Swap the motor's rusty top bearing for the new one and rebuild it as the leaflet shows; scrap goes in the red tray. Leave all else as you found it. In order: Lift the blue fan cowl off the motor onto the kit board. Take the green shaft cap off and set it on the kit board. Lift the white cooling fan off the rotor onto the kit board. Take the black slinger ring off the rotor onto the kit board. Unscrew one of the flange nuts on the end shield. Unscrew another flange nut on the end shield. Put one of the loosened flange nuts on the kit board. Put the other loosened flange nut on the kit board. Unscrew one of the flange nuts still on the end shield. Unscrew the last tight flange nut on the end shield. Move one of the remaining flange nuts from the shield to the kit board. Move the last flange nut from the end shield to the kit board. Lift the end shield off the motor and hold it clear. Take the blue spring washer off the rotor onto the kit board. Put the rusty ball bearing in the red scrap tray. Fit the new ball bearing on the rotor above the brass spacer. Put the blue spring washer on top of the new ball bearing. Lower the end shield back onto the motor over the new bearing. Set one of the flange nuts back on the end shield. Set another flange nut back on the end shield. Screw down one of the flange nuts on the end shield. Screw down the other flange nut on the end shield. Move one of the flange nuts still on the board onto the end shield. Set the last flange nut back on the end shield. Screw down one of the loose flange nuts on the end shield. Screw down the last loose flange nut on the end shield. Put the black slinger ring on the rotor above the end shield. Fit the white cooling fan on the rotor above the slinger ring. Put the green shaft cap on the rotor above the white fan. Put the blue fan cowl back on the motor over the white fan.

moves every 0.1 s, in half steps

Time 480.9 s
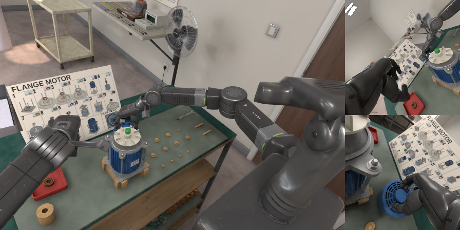C538 R479680440500600500400500508049t515514624i523578625m506579625r490540566l478539559e577615422 L451630368494594534517534408021t517478607i517428607m506456574r490460566l479461559e440592252

Ri500496500m500495500
Rt500504500i500496500m500495500
Rt500504500i500496500m500495500
Rt500505500i500496500m500495500
Ri500496500m500495500
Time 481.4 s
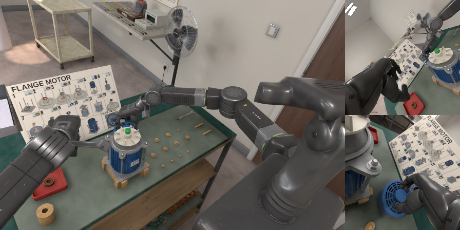C538 R479680440500600500400500508040t515517625i523572625m506573626r490540566l478539559e577614422 L451630368494594534517534408021t517478607i517428607m506456574r490460566l479461559e440592253

Rt500505500i500501500m501500500
R504500500t500505500m500501500
Rt500505500
Rt500506500
Rt500506500
Rt500507499
Ri500498500m500497499
Rt501517496i500493499m500492498r500501498l501501498
Rt502527492i499488498m500487496r500500497
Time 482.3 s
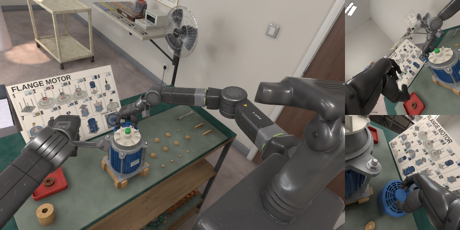C538 R479680440500600500400500508036t515522625i524573625m506573625r490540565l479539558e577614422 L451630368494594534517534408021t517478607i517428607m506456574r490460566l479461559e440592253

R502494500t502530490i499487497m500486495l501501497
R502480498t502530490i498487497m499485495r500500497
R500462498r500500497l500500498
R500448500l500500498e500470502
R502452500m500485495r500500497l500500498
